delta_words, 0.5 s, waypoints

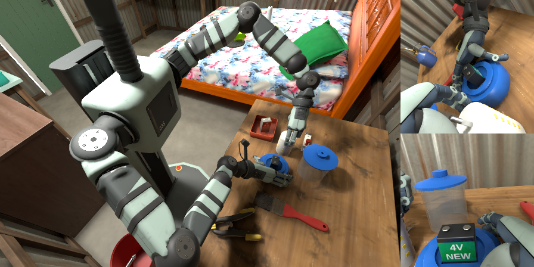R 212 608 350, 56 57 60, 73 0 -68, 81, tips 13 -31 89, 18 110 90, 3 110 91, -11 111 88. L 282 545 442, 0 100 0, 33 0 94, 66, tips 13 0 104, 20 -79 106, 6 -79 105, -8 -34 55. Base. Camera 1398, -8 75 66, 99 10 0

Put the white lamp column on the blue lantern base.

R right 1 down 1t500500501i500487510m500487510r500488510 L right 0 close 13t500492500i500506500m500507500r500500499 B500500500
